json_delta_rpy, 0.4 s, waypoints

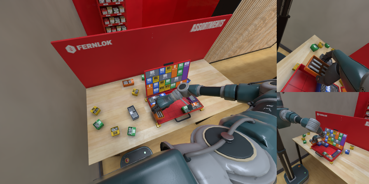R 318 -247 106, 1 28 -96, 1 96 28, 48, tips 15 14 124, 24 77 126, 6 77 126, -10 42 56, -22 41 51. Base. Head -20 55. Camera 119 -31 713, 54 -19 -82, -34 -94 0

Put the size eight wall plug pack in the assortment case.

{"arm": {"position": {"x": -13.5, "y": -35.4, "z": -5.8}, "rotation": {"roll": 1.3, "pitch": -0.1, "yaw": 0.3}, "grip": 0.35, "thumb": {"thumb_x": 1.1, "thumb_y": 19.3, "thumb_z": -3.1}, "index": {"index_x": -1.0, "index_y": -10.1, "index_z": -1.4}, "middle": {"middle_x": -0.2, "middle_y": -10.2, "middle_z": -2.3}, "ring": {"ring_x": -0.2, "ring_y": 0.2, "ring_z": -0.3}, "little": {"little_x": 0.4, "little_y": 0.0, "little_z": -0.1}}, "base": {"forward": 0.0, "left": 0.1, "turn_left": 0.0}}
